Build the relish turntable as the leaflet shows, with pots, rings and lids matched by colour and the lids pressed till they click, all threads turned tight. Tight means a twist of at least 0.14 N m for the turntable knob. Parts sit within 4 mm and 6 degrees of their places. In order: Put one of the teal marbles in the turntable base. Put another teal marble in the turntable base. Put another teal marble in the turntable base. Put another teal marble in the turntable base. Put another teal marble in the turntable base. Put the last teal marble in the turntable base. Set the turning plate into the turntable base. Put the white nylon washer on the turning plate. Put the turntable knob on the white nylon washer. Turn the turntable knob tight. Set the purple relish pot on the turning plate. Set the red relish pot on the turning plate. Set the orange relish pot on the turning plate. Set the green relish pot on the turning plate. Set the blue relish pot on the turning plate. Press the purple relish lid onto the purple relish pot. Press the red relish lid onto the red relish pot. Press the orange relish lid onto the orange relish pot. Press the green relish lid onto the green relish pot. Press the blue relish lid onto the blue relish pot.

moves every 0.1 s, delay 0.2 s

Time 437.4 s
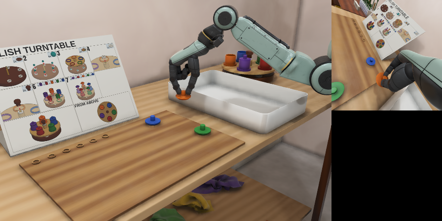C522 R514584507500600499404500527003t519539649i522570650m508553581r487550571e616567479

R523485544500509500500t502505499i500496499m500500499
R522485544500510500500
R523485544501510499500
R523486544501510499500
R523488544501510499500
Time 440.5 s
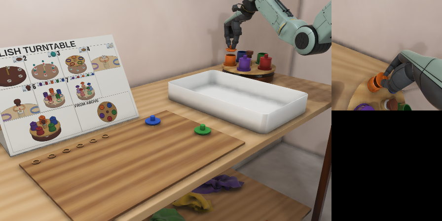C522 R574572625500600500460500592003t520540648i522570650m508553580r487550571e623550527

Rr500501497
Rm500501498
hold
hold
R501502500502500500500
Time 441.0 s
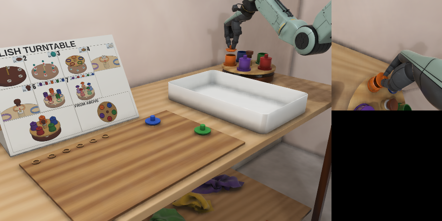C522 R574572625500600500460500592002t520541649i522569650m508554577r487551568e623550527

R501505499503500501500
R500510499503500501500
R500514500
R500515499
R500511500
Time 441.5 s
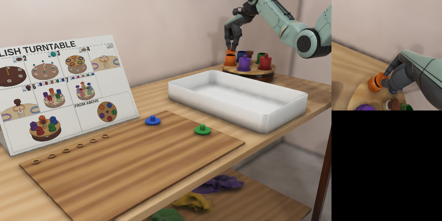C522 R575576625499600504460496592002t520541649i522569650m508554577r487551568e625553524

R500508500
R501510499
R500508500
R500505500
R500501500
